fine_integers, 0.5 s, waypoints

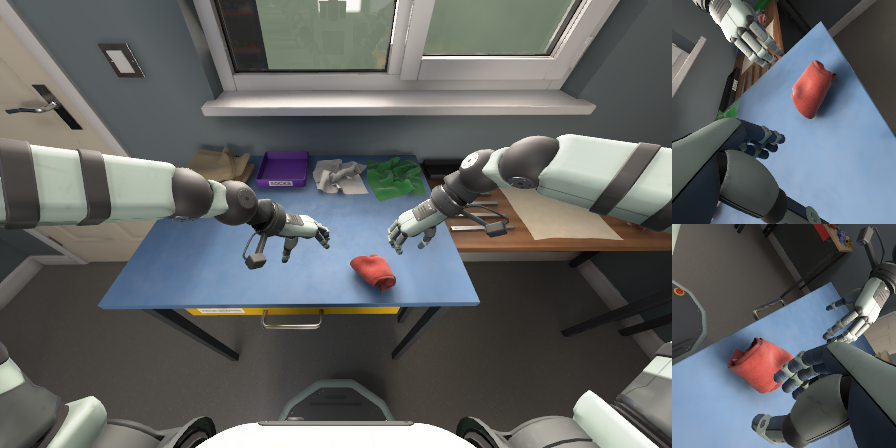R 420 -165 921, 2 -8 -100, -14 99 -8, 36, tips 12 15 104, 18 64 106, 3 63 105, -11 64 102. L 418 67 908, 0 0 -100, -43 91 0, 81, tips 12 10 103, 18 -88 105, 3 -89 105, -11 -90 103. Base. Head 0 49. Camera 132 0 1328, 66 0 -75, 0 -100 0
42048,-16450,92132,-2129,31221,-1214,3551,1247,1529,10437,1793,6358,10552,306,6321,10518,-1080,6432,10243,41782,6724,90798,6839,-30624,14,8060,1240,972,10347,1789,-8811,10459,304,-8908,10529,-1081,-8969,10257,0,0,0,7,8493

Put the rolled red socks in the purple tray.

45133,-24579,92717,6330,30499,1065,3577,1266,1469,10436,1789,6400,10550,309,6328,10514,-1076,6439,10239,41169,-1664,90716,6844,-30625,43,8060,1243,1010,10337,1786,-8930,10453,310,-8933,10526,-1073,-8966,10261,-1,21,0,15,8495
